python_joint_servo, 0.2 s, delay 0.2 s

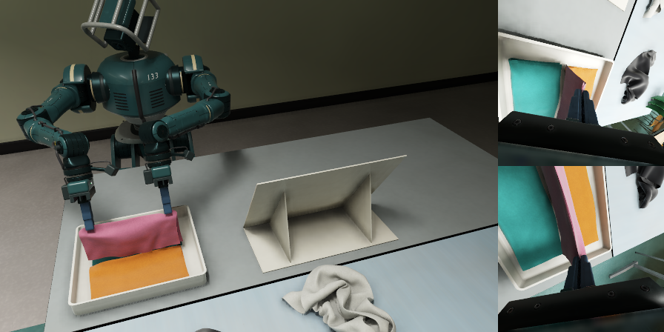R joints 91 15 -81 52 72 -76 -59, 693 -122 148, 42 4 -91, 90 10 42, 2. L joints 93 10 -85 54 -110 80 -39, 673 78 150, 42 4 -91, 90 10 42, 2. Torso joints 254. Base. Camera 1549 146 807, -84 15 -53, 19 98 -2
right.servo_j([1.587, 0.265, -1.413, 0.903, 1.262, -1.333, -1.033])
right.gripper.move(0.002)
left.servo_j([1.622, 0.175, -1.483, 0.949, -1.922, 1.399, -0.680])
left.gripper.move(0.002)
torso.move(0.254)
base.move(0.000, 0.000, 0.000)

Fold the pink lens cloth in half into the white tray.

right.servo_j([1.558, 0.332, -1.455, 1.039, 1.253, -1.305, -0.951])
right.gripper.move(0.004)
left.servo_j([1.586, 0.227, -1.504, 1.076, -1.951, 1.387, -0.596])
left.gripper.move(0.000)
torso.move(0.255)
